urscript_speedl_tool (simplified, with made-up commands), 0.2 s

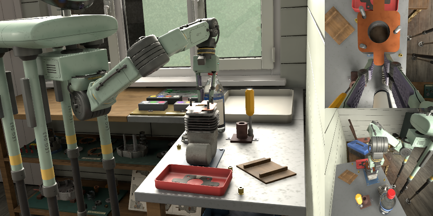R 128 337 1350, -8 97 -23, -95 0 32, 22. Base. Camera 536, -2 26 97, 100 8 0

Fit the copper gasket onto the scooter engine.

speedl(in_tool([-0.006, 0.000, 0.023, 0.00, 0.00, 0.00]), a=5)
rq_move(226)
set_base([0.000, 0.000, 0.00])
